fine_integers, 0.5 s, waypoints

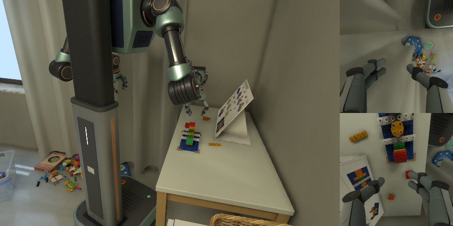R 312 -313 126, 17 0 -98, -26 96 -4, 50, tips 0 -34 145, 12 34 146, -12 33 146. L 332 277 135, 34 9 -94, -94 13 -33, 43, tips 0 31 145, 12 -30 147, -12 -30 147. Base. Camera -663 -698 569, 80 45 -40, 52 -86 6
31177,-31277,12640,-3998,29420,-298,5015,0,-3406,14486,1152,3355,14622,-1152,3283,14604,33191,27690,13538,-18720,20962,-2330,4344,0,3097,14532,1152,-2954,14653,-1151,-2961,14651,0,0,0

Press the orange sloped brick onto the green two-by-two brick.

48058,-30421,11256,373,29141,-488,5081,0,-3465,14589,1151,3396,14673,-1151,3395,14704,33241,27748,13471,-18733,20973,-2330,4344,0,3063,14524,1151,-2949,14645,-1151,-2956,14643,1,8,-5
